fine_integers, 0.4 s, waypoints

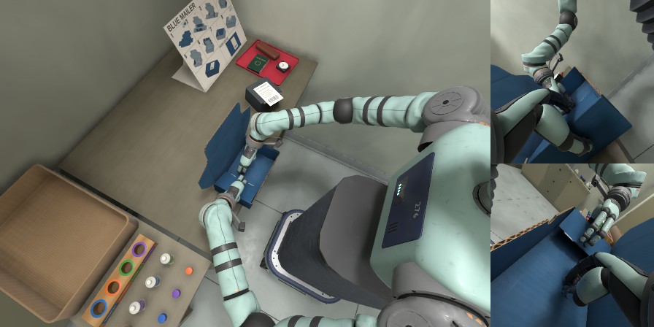R 480 -66 763, 0 1 -100, 15 99 1, 9, tips 12 31 102, 18 52 103, 4 54 104. L 456 44 800, 2 -26 -96, -6 96 -26, 61, tips 12 -3 104, 18 -78 106, 3 -76 105. Base. Camera 354 274 1574, 16 -40 -91, -89 -46 5
48029,-6592,76320,2393,31293,119,918,1227,3132,10213,1759,5185,10343,375,5436,10372,45565,4421,79969,-987,31040,-4143,6101,1241,-333,10444,1797,-7774,10563,350,-7614,10533,0,0,0

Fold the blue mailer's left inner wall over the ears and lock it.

47878,-6795,75388,2381,31332,39,2086,1227,2256,10480,1796,5624,10485,373,5634,10472,45530,4710,78654,-954,31245,-2873,5099,1341,-933,10444,1797,-7074,10563,350,-7414,10533,7,0,0
